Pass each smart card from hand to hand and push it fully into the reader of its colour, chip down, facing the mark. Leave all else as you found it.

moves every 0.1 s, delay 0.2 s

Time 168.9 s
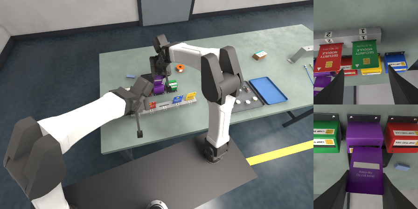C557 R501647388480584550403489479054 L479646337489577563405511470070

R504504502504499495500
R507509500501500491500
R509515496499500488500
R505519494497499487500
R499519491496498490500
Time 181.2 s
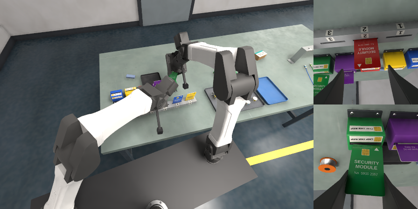C557 R522647394479583553403489478053 L499646342487574566406512469070

R502502500505501498500
R505506500503500495500
R507515496499500492500
R508523491497500489500
R506528488495500489500
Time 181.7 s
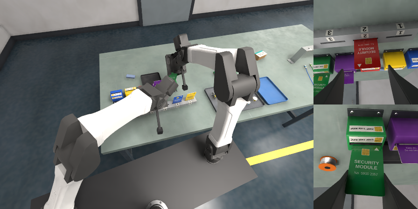C557 R522647395480580556403492478053 L499646342487574566406512469070

R502531485494500490500
R502531485
hold
R504530486491499496500
R505530486
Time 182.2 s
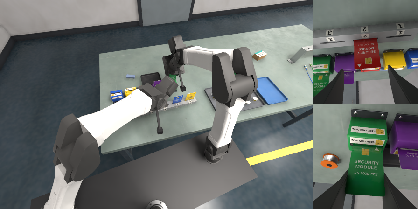C557 R521648394488580559402501478053 L499646342487574566406512469070

hold
R505528487
R509523490493500496500
R513518494494501496500
R512517494
hold
R503519492494499498500
R498519490494498500500
R498517490
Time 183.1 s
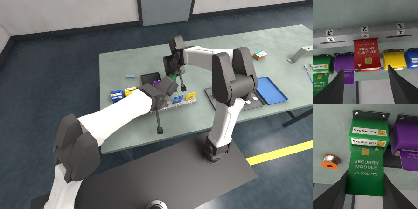C557 R522649394488580558402501478053 L499646342487574566406512469070

R500515490494499500500
R504518489494500498500
R505521487493500497500
R507520488
hold
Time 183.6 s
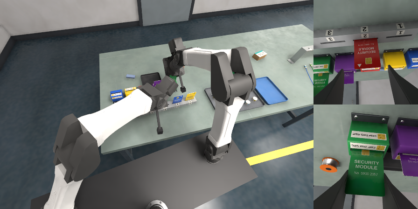C557 R521651394487581558403501478053 L499646342487574566406512469070

hold
R504525484492499496500 L497506504499500501500
R505534481491499495500 L495508508498500500500
R507539478490500495500 L496512513497500499500
R509540475488500495500 L496515518
R511544471486499494500 L495517520498501499500
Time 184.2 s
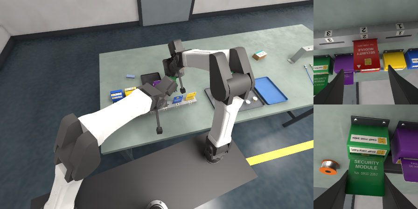C557 R521654394488581557403501478053 L498647343487575565406511469070

R512546468484499494500 L495519519
R513547465483500493500 L496518517
R514547461482499493500 L498517514
R516549459480500492500 L499513510
R515550458 L499510508
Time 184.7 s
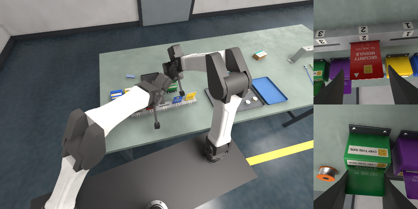C557 R521659394488581557403502477053 L495653350489576564406512469070

R512541469485500494500 L499507506
R509529480490500496500 L499506505500500500480
R505520489495500497500
R501512496498500498500 L500504503
R502510498499500499500 L500503503499500500495
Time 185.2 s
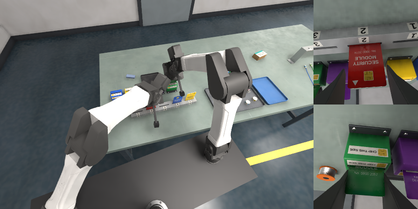C557 R522659394488581558403501478053 L495656353489576564406512469055

hold
hold
hold
R501509498499500499517 L500497502
R501508497 L500491502500500500500
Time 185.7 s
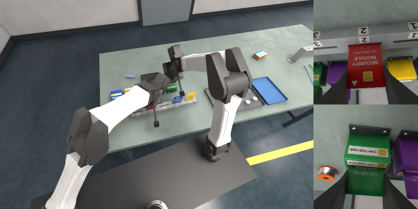C557 R521659394488580558403501478053 L495656353489576563406512469053

R502504497 L499484501
R501498497 L498479501501500499500
R500491494 L496477501502500496500
R500482492500500501500 L494474500502500493500
R496472487501500505500 L489470498504500486500
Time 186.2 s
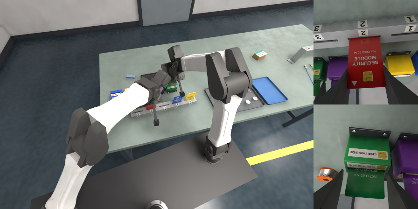C557 R522659393488581557403502478070 L494652353489577563406512469053

R490467481500500511500 L485468497507499479500
R485469474497501517500 L478470495508499473500
R480473470494501523500 L474473494509500469500
R473477467492501528500 L472476491509500468500
R467478466491500531500 L472476489509500468500
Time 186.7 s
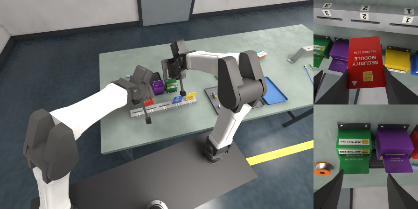C557 R517647385475579556404485478070 L487640352511571569414542471053

R463478465491500533500 L472474489510501467500
R461477464492499533500 L471472490510501466500
R463475463492499533500 L470471490510500466500
R463474464492499533500 L471472491510500467500
R464475464492499533500 L470476491510500467500
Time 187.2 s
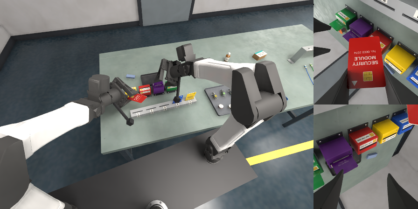C557 R501637369437563544425436484070 L473630348543544579449584481053

R464477463491499533500 L469480492509501468500
R466481464490499531500 L472483493507501472500
R467484467490499529500 L477487494505502477500
R472486471492499526500 L484493494503502484500
R477488475492499523500 L490499495501501490500
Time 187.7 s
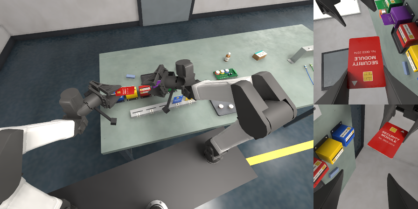C557 R485627354413531538464407495070 L460620345556508582493600495053

R484492482494499516500 L494503497
R490495488496499510500 L497504498499500498500
R495499493497500505500
R499502497498500502500
hold
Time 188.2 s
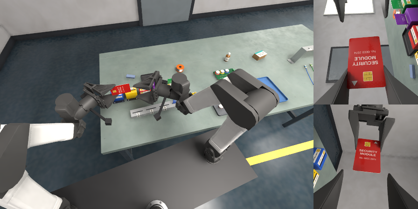C557 R475621344406504535497400504070 L455617344558496582509600499053

hold
R495501502
R491500506500500501500
R485500508499500501500
R480500509
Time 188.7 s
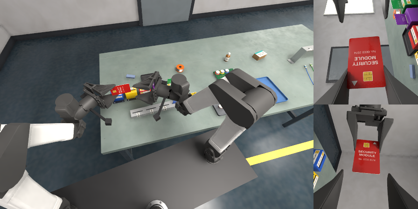C557 R474620344406503535499400505070 L455617344558496582509600499053

R477499509499500500500
R477500510
R480502508
R483504506
R488504504
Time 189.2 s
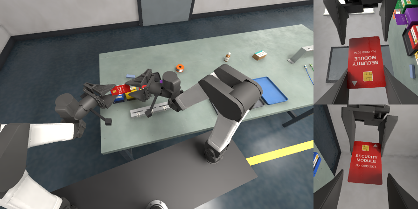C557 R465620348406502535500400505070 L455617344558496582509600499053

R492503503
R495502502
hold
hold
R498502502499500500480
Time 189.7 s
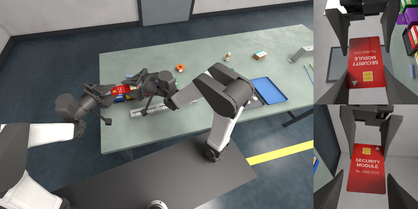C557 R461621349406502535500400505070 L455617344558496582509600499053

hold
R497501501
R498502501499500499494
R498502501
hold
hold
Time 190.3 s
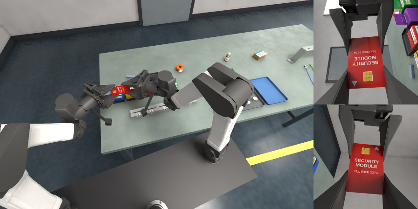C557 R461621349406502535500400506053 L455617344558496582509600498053

hold
R498500501499500500500 L499503500499500499516
R499499501500500500500
R500499501 L499501498
R502499499 L498498496501500500500
R506501498500500499500 L494497490
R510502499501500497500 L489496482501501500500
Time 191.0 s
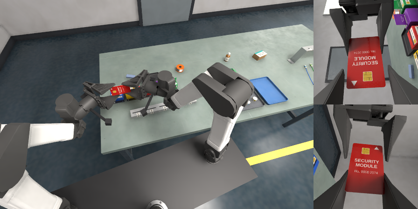C557 R461621349406502535500400505053 L455617343558497582509600498069

R512501504504500492500 L482495472502503501500
R512500510506501487500 L478495466502504502500
R512503517508501481500 L476495465501505502500
R512505523509501476500 L478496468501506502500
R513509526509501472500 L483498477501505502500
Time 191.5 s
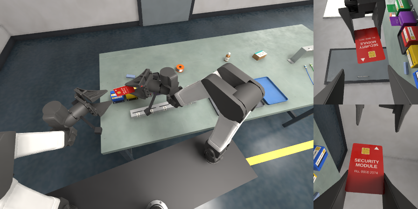C557 R465623351407511536490401502053 L449618334560498580508600497069

R513512525509500469500 L490500485
R513513523509499468500 L495500492500501501500
R512511523510498468500 L498499496
R513514525509499467500
R513517525509499467500
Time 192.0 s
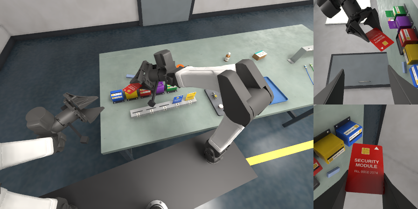C557 R472630362424551540440421488053 L442617325565499576505600497069

R513517524508499466500
R513515524508499467500
R510514524508499471500
R507514523507499475500
R505514521505499482500
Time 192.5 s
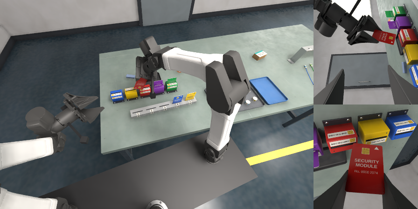C557 R479637375460577549408466479053 L442617325565499576506600497069

R504513521503500488500
R501510517
R499507514
R500505510500500500500
hold
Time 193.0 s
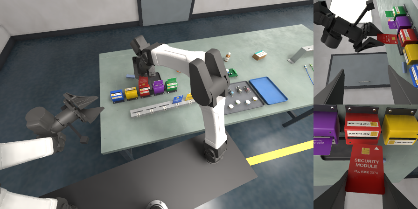C557 R480642384477580555404488477053 L442617325565499576506600497069

hold
hold
R499508499498499499500
R499514495496499498500
R501516496496499498500
R501514498497499498500
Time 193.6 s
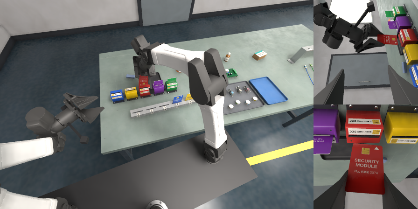C557 R480643385476581554404487477053 L442617325565499576506600497069

R500512497
R501512498498500498500
R500506500501501500500
R502502503505502501500
R505505503504501498500
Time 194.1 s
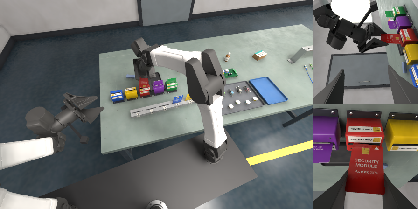C557 R480646384477582552404488476053 L442617325565499576506600497069

R508510502502500494500
R509515498499500490500
R512520495497500487500
R507522492496500488500
R503522489496499489500
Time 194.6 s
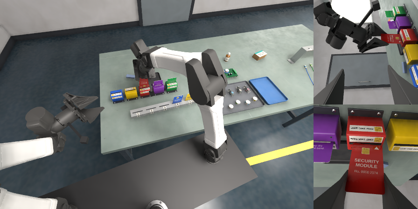C557 R480646384478581555403491476053 L442617325565499576506600497069

R504519489496499491500
hold
hold
R507521489494499495500
R508531488493499494500
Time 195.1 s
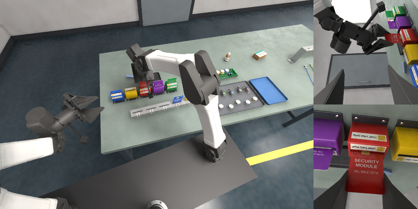C557 R480651384486582556403500477053 L442617325565499576506600497069

R510538484491498493500
R513542479490498491500
R516546476488499491500
R519551474487499490500
R520551471485498489500
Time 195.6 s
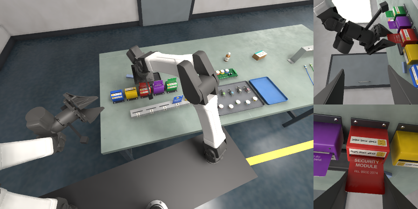C557 R480654384486582555403500476053 L442617325565499576506600497069

R523549469484498488500
R524549467483498487500
hold
R518539475487499490500
R511527485492499493500
R506517492495499496500
R502508497498499498500
R500507498499499499500
R500507498
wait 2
R500507498499499499517
R500505497
R500502496
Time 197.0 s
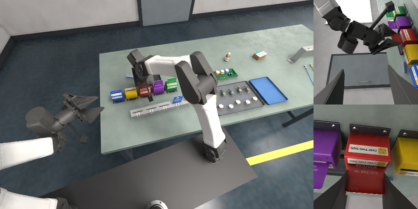C557 R480658384487582556403500476053 L442617325565499576506600497069

R501497495
R502489494500500500500
R504479494
R512472491
R521470486
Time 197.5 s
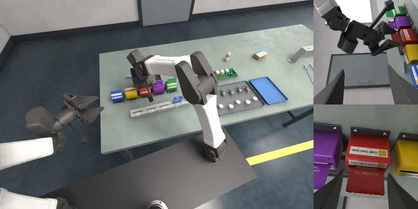C557 R480657383487583555403501476070 L442617325565499576506600497069

R533473479501499501500
R545478476501499501500
R556487472
R561494468500499500500
R562499466
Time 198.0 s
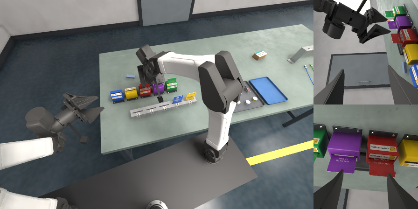C557 R495645374486582556403500476070 L442617325565499576506600497069

R559502466500498501500
R552505469501498501500
R544508473
R532508481
R521506487
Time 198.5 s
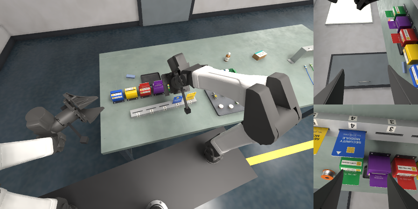C557 R523646359485581556403500475070 L442617325565499576506600497069

R511503494
hold
hold
hold
R500506501500500500500
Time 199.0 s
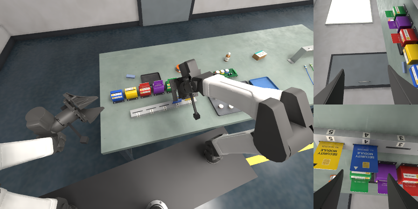C557 R531648355485582556403500474070 L442617325565499576506600497069

R499512503499499499500
R499518506
R499521508500499499500
R499523508
R499523509
R499520508
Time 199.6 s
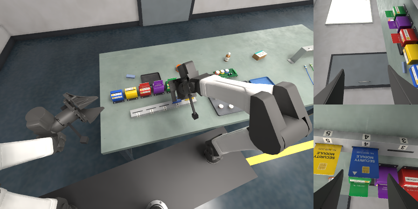C557 R530651357485582556403500474070 L442617325565499576506600497069

R500517507
R500512504
R501508503
R501505501
hold
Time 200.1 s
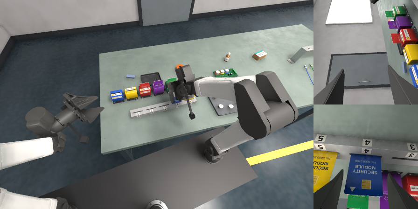C557 R529660361485581556404501474070 L442617325565499576506600497069

hold
R501502501500499500480
hold
hold
R500503500500500500494
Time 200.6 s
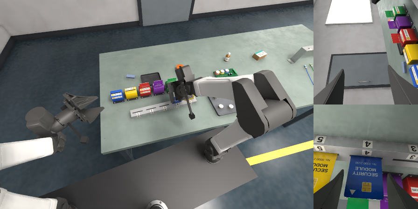C557 R529661361485582556404501473059 L442617325565499576506600497069

hold
hold
R500496501 L503498505501502500500
R500490501501500501500 L506498511502503500500
R501483501 L506498516502503500500
R500477501 L507499516
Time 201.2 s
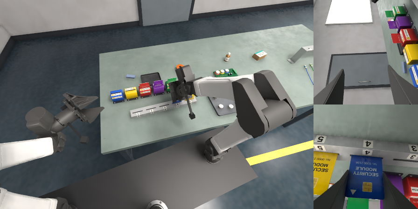C557 R529660362485582556404501473053 L442617325565499576506600497069

R494473499500500504500 L506500512500502499500
R485472497499499508500 L504501508
R474473495497500515500 L502501505
R463473494496500521500
R453472493494500527500
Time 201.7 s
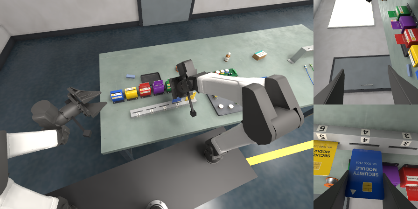C557 R527652361481581555404496473053 L445617331568497574506600499069

R448472492493500531500
R447477489491500532500 L500501503500500500500
R448482487489500532500
R450484486488500532500 L501501502
R450485487488500531500
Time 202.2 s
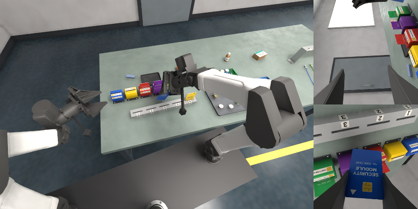C557 R506641356448572546415453477053 L445616331568497573506600499069

R448483487488500531500
R446481487489500531500
R448479488489501531500
R450477489490501531500
R455477490491500529500
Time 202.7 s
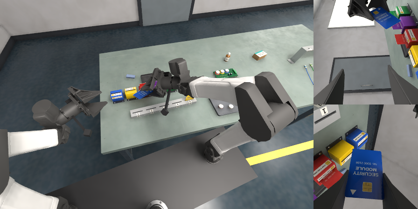C557 R481631351417542536452413489053 L445617331568497573506600499069

R461480491492499525500
R470486492494499519500
R479492494496499513500
R488495497
hold
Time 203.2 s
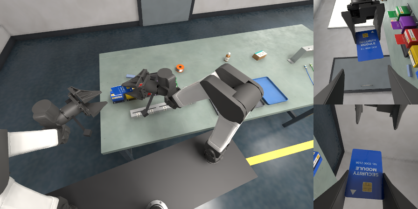C557 R461620347406506534495400503053 L445617331568497573506600499069

hold
hold
L503500505
L507501509499500499500
L511502513
L513504516498500499500
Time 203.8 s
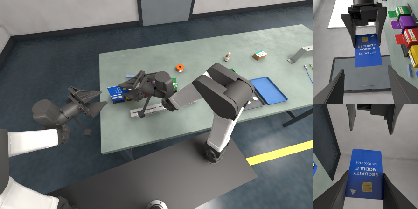C557 R458620346406502533500400505053 L445616331568497573506600499069

L514503518498500499500
L514503518
L514502516
L512502515
L509502513
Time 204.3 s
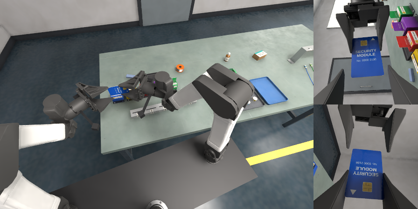C557 R458620346406502533500400505053 L451617338568497573507600498069

L506502510
L504503506
L503503504499500499500
hold
hold
